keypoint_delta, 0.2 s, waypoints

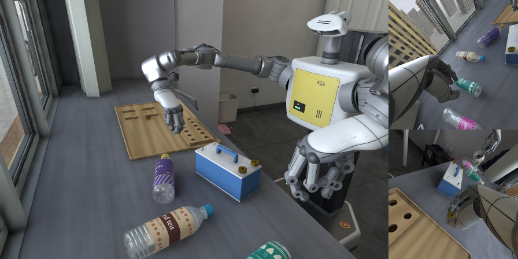R -72 414 866, 0 100 0, 53 0 -85, 15, tips 16 34 134, 26 66 135, 7 65 136, -11 46 60. L 208 289 361, 0 100 0, 100 0 -3, 24, tips 15 -31 134, 26 -70 135, 7 -71 136, -11 -43 71. Base. Camera 521, 0 43 90, 100 0 0

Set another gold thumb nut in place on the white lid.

R528491464506499484496499513t500515495i499493498m500492497r500500500 L500500500495500500504500500t500500500i500500500m500500500r500500500 B500500500
